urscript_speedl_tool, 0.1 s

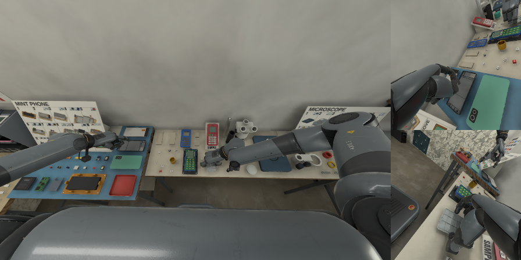R 89 744 261, 0 100 -1, -100 0 3, 30, tips 17 14 113, 27 78 113, 6 44 71, -13 40 64. L -409 617 310, 0 100 1, -58 1 -82, 0, tips 35 -77 95, 30 -110 121, 6 -40 65, -13 -37 59. Base. Camera 757, 0 83 56, 100 0 0

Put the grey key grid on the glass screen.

speedl(in_tool([0.004, 0.001, -0.026, 0.00, 0.00, 0.00]), a=5) # right
rq_move(184) # right
set_thumb([0.000, 0.000, 0.000]) # right
set_index([0.000, 0.000, 0.000]) # right
set_middle([0.000, 0.000, 0.000]) # right
set_ring([0.000, 0.000, 0.000]) # right
speedl(in_tool([0.000, 0.000, 0.000, 0.00, 0.00, 0.00]), a=5) # left
rq_move(255) # left
set_thumb([0.000, 0.000, 0.000]) # left
set_index([0.000, 0.000, 0.000]) # left
set_middle([0.000, 0.000, 0.000]) # left
set_ring([0.000, 0.000, 0.000]) # left
set_base([0.000, 0.000, 0.00])
